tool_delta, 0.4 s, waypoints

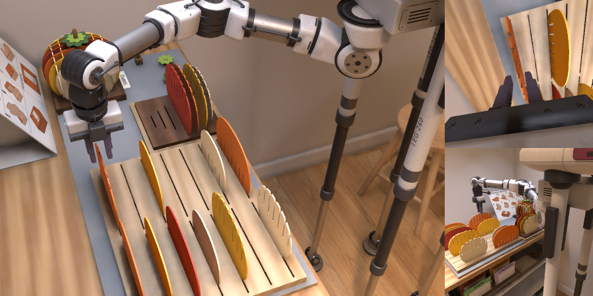R -260 828 847, 0 100 0, 93 0 36, 24. Base. Camera 1016, 0 69 72, 100 -1 0

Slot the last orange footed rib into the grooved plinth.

R500500522500501499476 B500500500
